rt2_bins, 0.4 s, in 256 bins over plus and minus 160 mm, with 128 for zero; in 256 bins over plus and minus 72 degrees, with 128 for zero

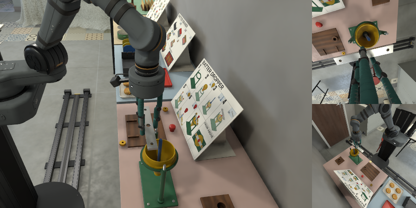R 521 -190 1025, 1 1 -100, 48 -88 0, 43. Base. Camera 426 -753 1541, 17 78 -60, 98 -18 5

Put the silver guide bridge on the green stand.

0 152 108 118 127 130 128 187 128 128 128
